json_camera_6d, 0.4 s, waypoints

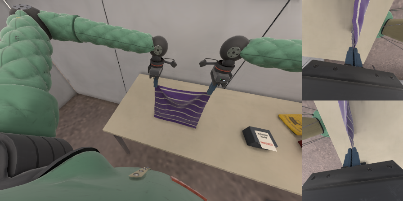R 307 -46 526, -2 71 71, 29 -67 68, 2. L 27 -94 601, -2 71 70, -29 67 -68, 2. Base. Head 17 49. Camera 711, 0 -65 -76
{"right": {"position": [0.307, -0.046, 0.526], "rotation": [-0.956, -0.220, 0.192, 0.291, -0.671, 0.681], "gripper": 0.002}, "left": {"position": [0.027, -0.094, 0.601], "rotation": [0.957, 0.218, -0.190, -0.288, 0.671, -0.684], "gripper": 0.002}, "base": [0.000, 0.000, 0.000], "head": [0.299, 0.849]}

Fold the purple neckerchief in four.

{"right": {"position": [0.318, -0.057, 0.567], "rotation": [-0.957, -0.219, 0.192, 0.288, -0.614, 0.735], "gripper": 0.003}, "left": {"position": [0.039, -0.105, 0.642], "rotation": [0.957, 0.215, -0.193, -0.286, 0.612, -0.737], "gripper": 0.003}, "base": [0.000, 0.000, 0.000], "head": [0.297, 0.849]}
